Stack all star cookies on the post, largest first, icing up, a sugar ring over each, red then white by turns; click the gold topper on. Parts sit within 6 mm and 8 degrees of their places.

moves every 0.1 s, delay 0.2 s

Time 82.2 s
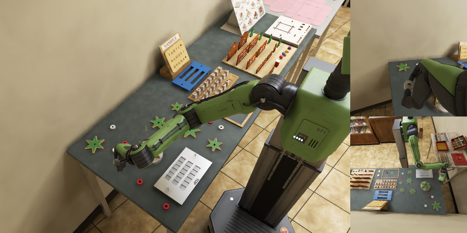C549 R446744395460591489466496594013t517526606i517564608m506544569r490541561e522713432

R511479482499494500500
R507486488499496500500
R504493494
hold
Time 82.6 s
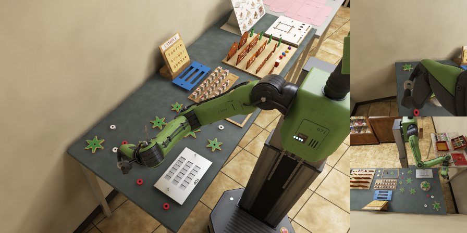C549 R453732385461590483456498590013t517526606i517564608m506544569r490541561e521713429

R500500499
hold
hold
hold
B500500498
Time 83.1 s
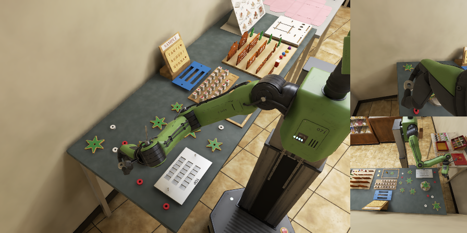C549 R454730383461590482455498589013t517526606i517564608m506544569r490541561e521713428

B500500490
B501500478
R500500501 B502500465
B502500455
R500500501 B502500446
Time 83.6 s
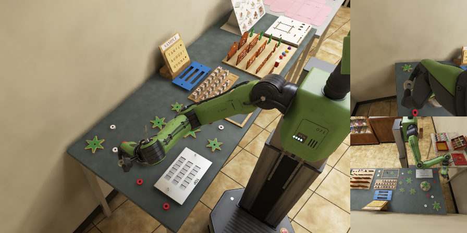C549 R454730390460590484459498591013t517526606i517564608m506544569r490541561e523713434

B503500438
B504500431
R500500500 B504500426
R500500501 B503500423
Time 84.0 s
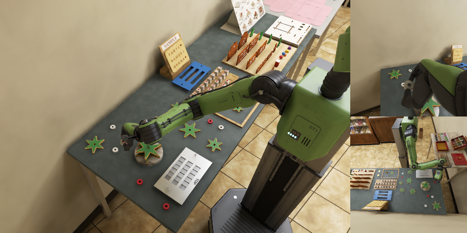C549 R453730415458590490472498596013t517526606i517564608m506544569r490541561e527713447

B503500421
B504500421
B504500423
B504500427
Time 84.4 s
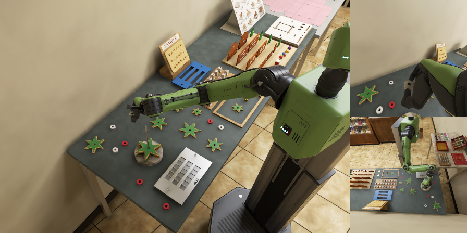C549 R459730454457590500495498600013t517526606i517564608m506544569r490541561e539712468

B503500433
B503500440
B502500449
R500499499 B502500458
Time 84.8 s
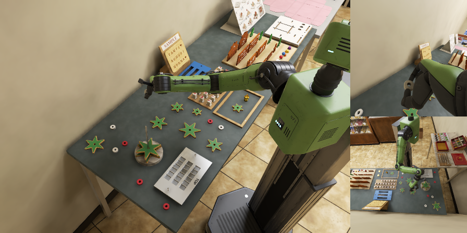C549 R474730488458590509517498599013t517526606i517564608m506544569r490541561e554712485

B501500468
B501500479
R500500499
hold
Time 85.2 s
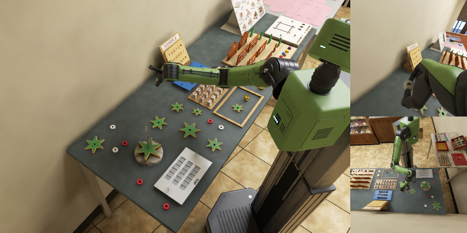C549 R486730507459590514530498595013t517526606i517564608m506544569r490541561e565713493

R499500499
hold
hold
hold
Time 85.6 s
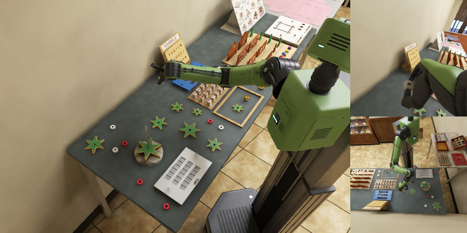C549 R487730509460590515531498595013t517526606i517564608m506544569r490541561e567713494

R499499495500498500500
R498499490500495500500
R497499483499492500500
R496499477499489500500
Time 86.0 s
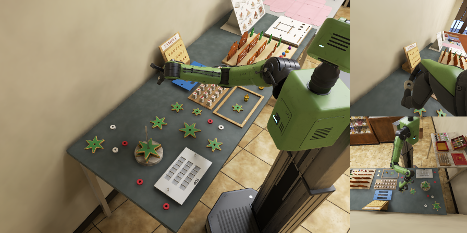C549 R487730508459590514530499595013t517526606i517564608m506544569r490541561e566713493

R495498471499486500500
R494498468499484499500
R493498467499482499500
R492497467500482500500
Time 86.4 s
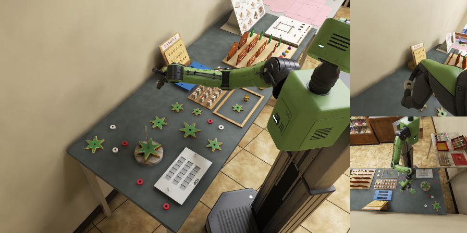C549 R485729499458590507515500599013t517526606i517564608m506544569r490541561e567715491

R492498467500482500500
R493498467500483500500
R493498466500483500500
R492498465500483500500
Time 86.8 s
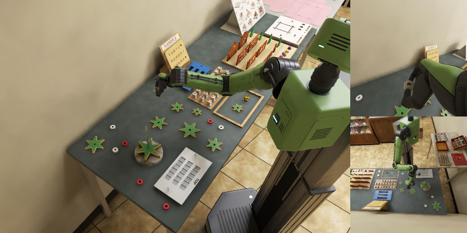C549 R483728485459591495488500599013t517526606i517564608m506544569r490541561e567720486

R492498465500483500500
R492498464500482500500
R492498463500482500500
R492498462500483500500
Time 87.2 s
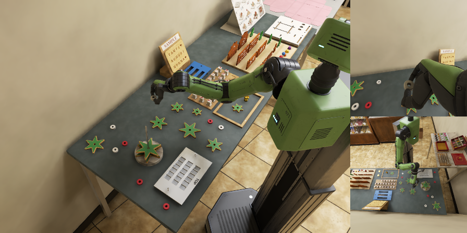C549 R480728470462591485463500593013t517526606i517564608m506544569r490541561e566724478

R491499460500483501500
R491499459500483501500
R492501460500484501500
R492503463499486500500
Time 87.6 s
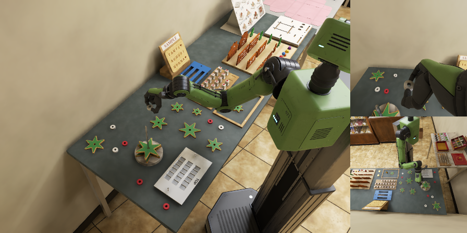C549 R477727453466591475440500580013t517526606i517564608m506544569r490541561e563728467

R494505469499489500500
R495506476499491500500
R497505484500494500500
R498503490500496500500
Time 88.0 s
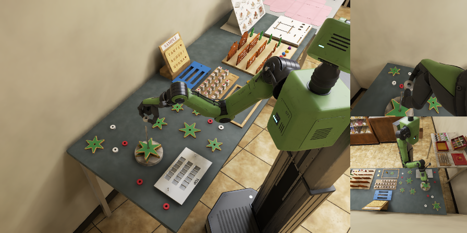C549 R474728438472591468425500566013t517526606i517564608m506544569r490541561e561731455

hold
hold
R500500500
hold
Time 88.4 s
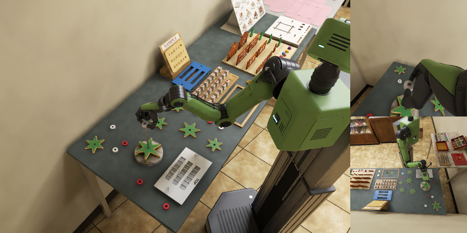C549 R473729433474591466420500561013t517526606i517564608m506544569r490541561e561732451

hold
hold
hold
R501500500
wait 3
R500502503500502500500
R500504507500503500500
R500506506
R500507502
